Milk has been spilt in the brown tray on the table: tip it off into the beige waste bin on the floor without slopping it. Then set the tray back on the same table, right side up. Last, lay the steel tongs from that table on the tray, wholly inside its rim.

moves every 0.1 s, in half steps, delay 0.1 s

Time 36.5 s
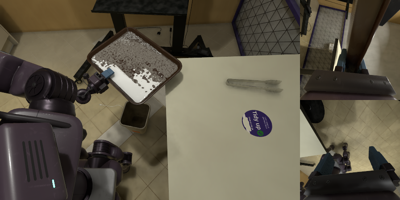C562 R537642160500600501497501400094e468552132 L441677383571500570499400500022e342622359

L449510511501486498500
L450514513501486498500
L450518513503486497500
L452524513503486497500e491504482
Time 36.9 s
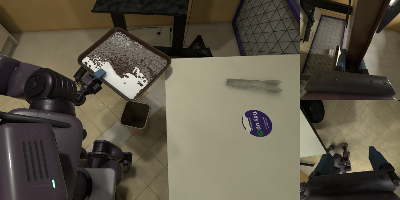C562 R537642160500600501497501400094e468552132 L430680386564500577499400500022e339620353

L454530514501486496500e495512483
L457534516501486496500
L458540515501486498500
L460546513502486499500
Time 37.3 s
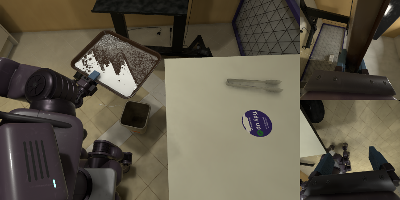C562 R537642160500600501497501400094e468552131 L420688389555500584499400500022e337622348

L464552513503486497500
L468558512503486497500
L474564511501488498500
L476570512501488498500
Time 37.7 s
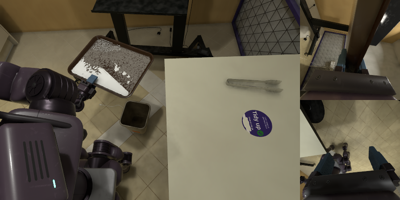C562 R537642160500600501497501400094e468552131 L412700391546500589499400500022e338630344

L480572511503488497500
L482574511503488497500
L482574511501488498500e528560497
L481572513501488498500
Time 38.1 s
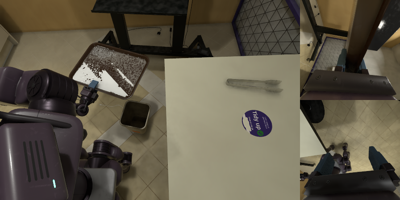C562 R537642160500600501497501400094e468552131 L408717394537500593498400500022e342643341

L483572513504490499500
L482572511504490499500
L482574511502488499500
L482572511502488499500
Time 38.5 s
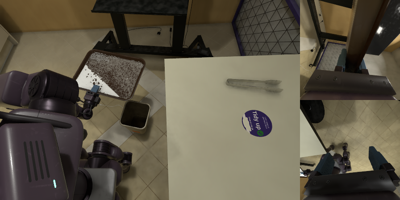C562 R537642160500600501497501400094e468553131 L404734396529500596499400500022e349656340

L483572513503488497500
L483572513503488497500
L484572510502488499500
L482570511502488499500
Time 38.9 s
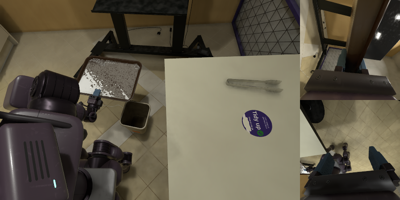C562 R537642160500600501497501400094e468553131 L400750399521500598498400500022e359669339

L484564510504488499500
L486558510504490499500
L490550509504490499500
L489542507504492499500
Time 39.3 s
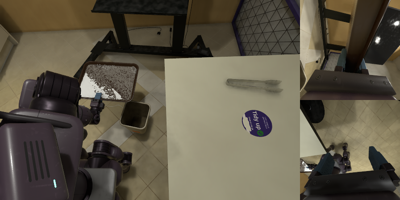C562 R537642160500600501497501400094e468553131 L397765401512500599499400500022e372680339

L493532506502494499500
L493522504502496499500
L497514503504496499500
L498508501
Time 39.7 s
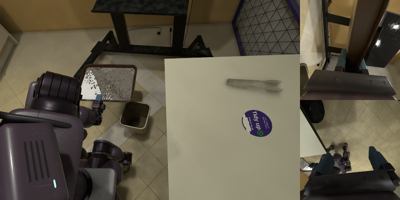C562 R537642160500600501497501400094e468553131 L395772402508501600499400501022e382686339

hold
L500498500504500499500
L500496500
L500496500506500500500
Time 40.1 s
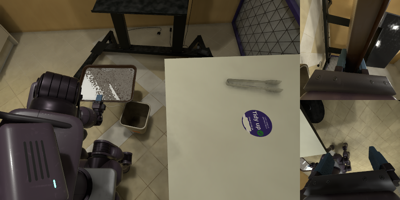C562 R537642160500600501497501400094e468553131 L395773402507501600499400501022e385688339

hold
L502496499506500500500
hold
L500496500
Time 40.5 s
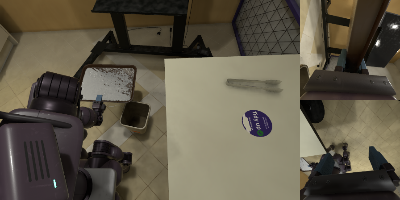C562 R537642160500600501497501400094e468553131 L395773402507500600499400500022e386688339

hold
hold
hold
hold
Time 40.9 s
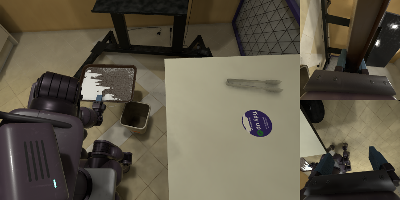C562 R537642160500600501497501400094e468553131 L395773402507499600499400499022e386689339

hold
hold
hold
L500496500504500501500
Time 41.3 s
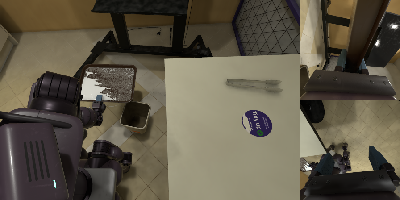C562 R537642160500600501497501400094e468553131 L395773402507499600499400499022e386689339

hold
hold
hold
hold
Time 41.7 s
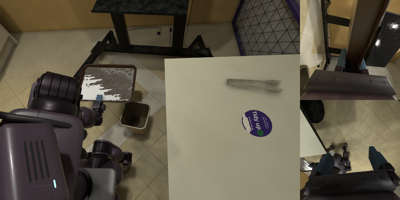C562 R537642160500600501497501400094e468553131 L395773402507500600500400500022e386689339

hold
hold
hold
hold
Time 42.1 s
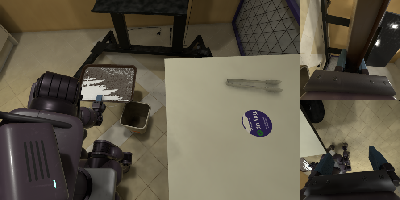C562 R537642160500600501497501400094e468553131 L395773402507499600500400499022e386689339

hold
hold
hold
hold
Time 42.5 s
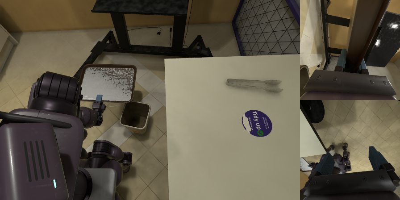C562 R537642160500600501497501400094e468553131 L395773402507499600500400499022e386689339

hold
hold
hold
hold
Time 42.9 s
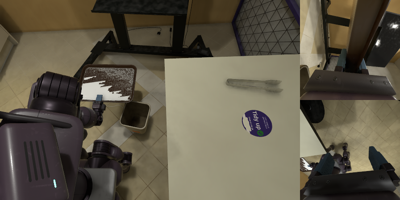C562 R537642160500600501497501400094e468553131 L395773402507499600500400499022e386689339

hold
hold
hold
hold
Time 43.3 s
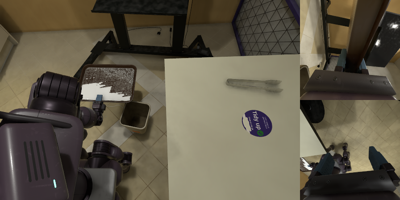C562 R537642160500600501497501400094e468553131 L395773402507499600500400499022e386689339

hold
hold
L500494500
L500494500506500500500
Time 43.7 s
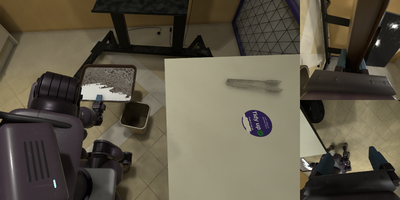C562 R537642160500600501497501400094e468553131 L395773402507499600500400499022e386689339

L499494498
L501494496
L500494494504500501500
L500494494
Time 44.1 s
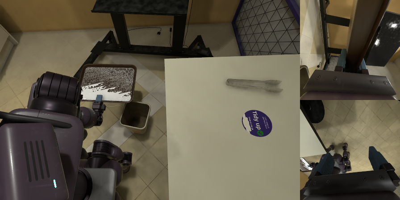C562 R537642160500600501497501400094e468553131 L395772402507498600501400498022e386689338

L500494494506500500500
L500494494506500500500
L502494493506500500500
L500494494
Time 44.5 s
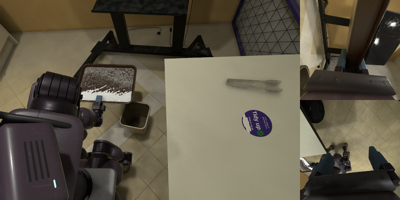C562 R537642160500600501497501400094e468553131 L395772400508496600503400496022e385689338

L500494494504500501500
L500492494504500501500
L501492496506500500500
L499494496
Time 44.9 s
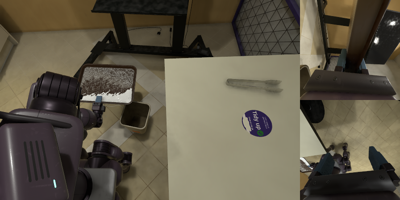C562 R537642160500600501497501400094e468553131 L395771399508495600504400495022e384688337

L501494498506500500500
L501494498
L502494499506500498500
L500494500506500498500
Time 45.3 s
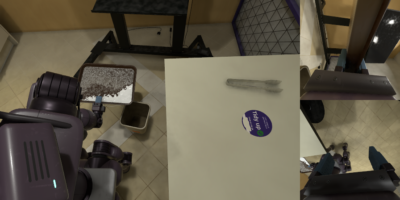C562 R537642160500600501497501400094e468553131 L395770398508493599506400493022e385688337

L500492500506500500500
L500492500
L500492500
L500494500506500498500
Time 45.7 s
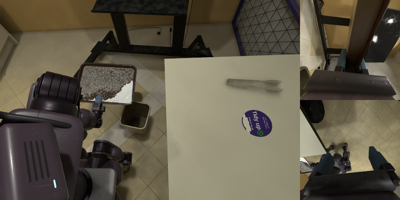C562 R537642160500600501497501400094e468553131 L395770398508492599507401491022e385688337

L502494499506500500500
L502494499506500500500
L499492498
L499492498506498498500
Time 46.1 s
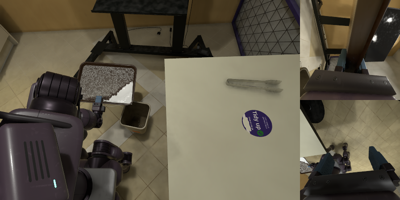C562 R537642160500600501497501400094e468553131 L395769398508490599508401489022e385688337

L500494500506498500500
L502494499
L502492499506502498500
L499492498506500500500
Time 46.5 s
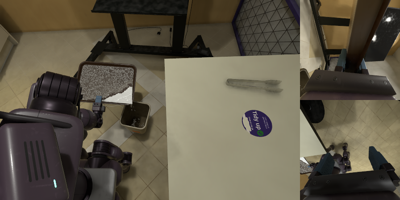C562 R537642160500600501497501400094e468553131 L396768398508488599510401488022e385688337

L500492500
L500494500504500501500
L500492500506500500500
L502492499506500500500
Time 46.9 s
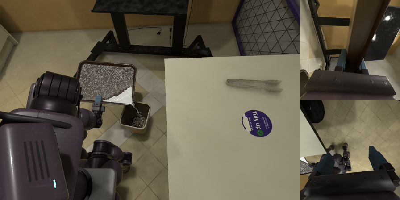C562 R537642160500600501497501400094e468553131 L395767398508487599512402486022e384688337

L502492499506500498500
L501492498506500500500
L501492498506500500500
L501492498506500500500
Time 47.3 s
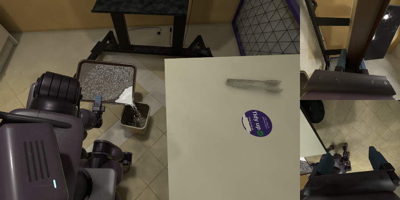C562 R537642160500600501497501400094e468553131 L396766398508484598514402483022e384688337

L500492500506500500500
L500492500506500500500
L502492499506500500500
L501492498506500500500
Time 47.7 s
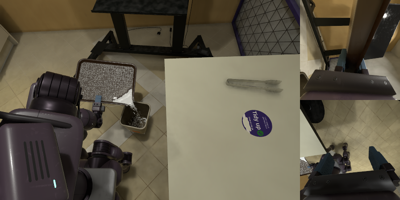C562 R537642160500600501497501400094e468553131 L396765398509482598515403481022e384688337

L501490498507500502500
L501490498507500502500
L502490499507500502500
L501490498507500502500
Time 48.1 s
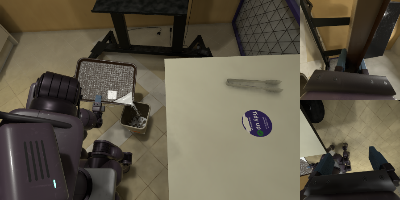C562 R537642160500600501497501400094e468553131 L396764397509480597518404478022e384688336

L501490498507500502500
L501490498507500502500
L501488498507500502500
L501488498507500502500
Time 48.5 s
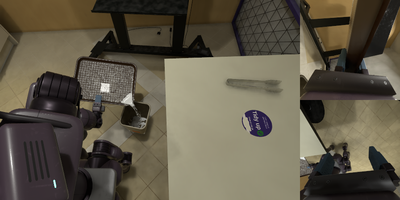C562 R537642160500600501497501400094e468553131 L397762397510477597521405476022e383688336

L503488497507500504500
L503488497507500504500
L503488497507500504500
L503486497509500504500
